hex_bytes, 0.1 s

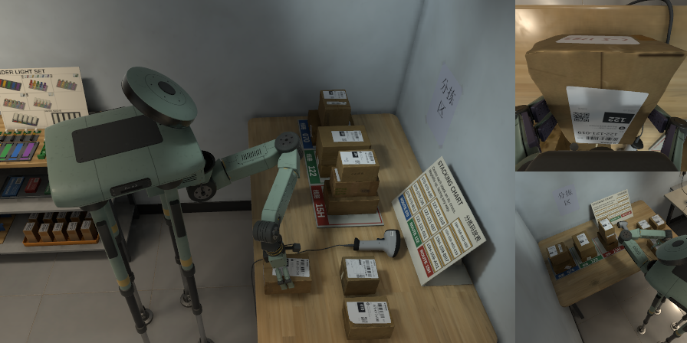R 96 1374 918, 31 95 1, -4 0 100, 119. Base. Camera 1438, 0 69 73, 100 1 0

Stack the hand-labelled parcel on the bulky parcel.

7A58267278008008000F3800800800
